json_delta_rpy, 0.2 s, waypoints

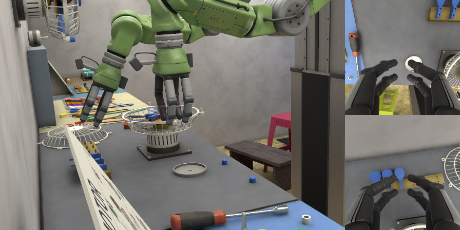R 655 21 131, 46 -4 -89, -11 -99 -1, 22, tips 18 -19 146, 18 19 147, -18 18 146, -18 -19 147. L 495 249 160, 0 0 -100, 1 -100 0, 21, tips 19 19 146, 18 -19 146, -18 -18 147, -18 19 146. Base. Camera 753 1069 355, -29 -93 -22, -95 31 -7

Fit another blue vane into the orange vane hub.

{"right": {"position": {"x": 21.2, "y": 5.4, "z": -51.8}, "rotation": {"roll": -0.7, "pitch": -2.5, "yaw": 7.0}, "grip": 0.18, "index": {"index_x": 0.0, "index_y": 0.8, "index_z": -0.8}, "middle": {"middle_x": 0.0, "middle_y": 0.1, "middle_z": 0.0}, "ring": {"ring_x": 0.0, "ring_y": 0.5, "ring_z": -0.1}}, "left": {"position": {"x": -0.3, "y": 0.3, "z": -0.6}, "rotation": {"roll": 0.1, "pitch": 0.0, "yaw": -0.5}, "thumb": {"thumb_x": 0.0, "thumb_y": 0.2, "thumb_z": 0.1}, "index": {"index_x": 0.0, "index_y": -0.3, "index_z": 0.1}, "middle": {"middle_x": 0.0, "middle_y": -0.3, "middle_z": 0.1}, "ring": {"ring_x": 0.0, "ring_y": 0.3, "ring_z": 0.1}}, "base": {"forward": 0.3, "left": 0.7, "turn_left": 0.0}}
